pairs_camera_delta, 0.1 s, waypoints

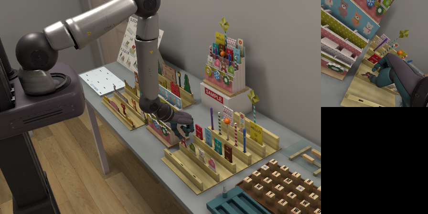R 90 109 1413, 17 83 53, 88 -37 30, 5, tips 15 33 124, 16 61 126, 6 44 74, -10 40 66, -21 39 60. Base. Camera 917, -13 -85 -51

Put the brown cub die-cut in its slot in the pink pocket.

position x=+1 y=+5 z=+4 rotation rx=+0.0 ry=+0.1 rz=-0.1 grip=-4 thumb thumb_x=+0 thumb_y=+3 thumb_z=+0 index index_x=+0 index_y=-6 index_z=+0 middle middle_x=+0 middle_y=+0 middle_z=+0 ring ring_x=+0 ring_y=+0 ring_z=+0 little little_x=+0 little_y=+0 little_z=-1 | base forward=-1 left=+0 turn_left=+0.0
